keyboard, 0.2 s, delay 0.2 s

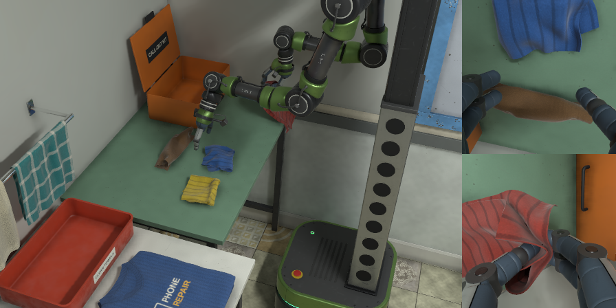R 159 1251 2119, -49 85 21, -78 -53 33, 0, tips 0 -7 146, 12 5 147, -12 6 147. L -101 1297 1809, -15 97 20, -34 14 -93, 79, tips 0 49 145, 12 -48 146, -12 -47 147. Base. Camera 1401, 1 60 80, 100 -1 0

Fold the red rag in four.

R> a7 f6 w2 q1 l1
